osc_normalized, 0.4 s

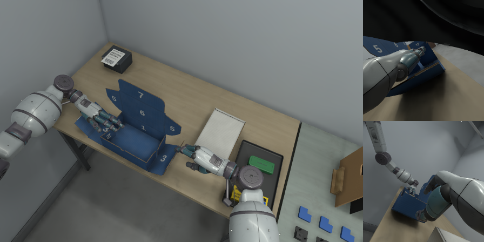R 658 -131 146, 7 71 -70, 7 69 72, 41, tips 21 16 153, 21 101 155, 8 54 93. L 680 292 -6, -3 -46 -89, 1 89 -46, 34, tips 73 -128 92, 38 -178 119, 6 -188 127. Base. Camera 284 -232 987, 52 18 -84, 45 -89 8

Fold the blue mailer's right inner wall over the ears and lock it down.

[0.000, -0.019, -0.001, 0.004, -0.010, -0.010, 0.42, 0.001, -0.002, 0.000, 0.001, -0.012, 0.000, 0.000, 0.000, 0.005, 0.000, 0.000, 0.000, 0.000, 0.000, 0.000, 0.68, 0.000, 0.000, 0.000, -0.001, -0.007, -0.012, 0.001, 0.007, 0.007, 0.000, 0.000, 0.000]
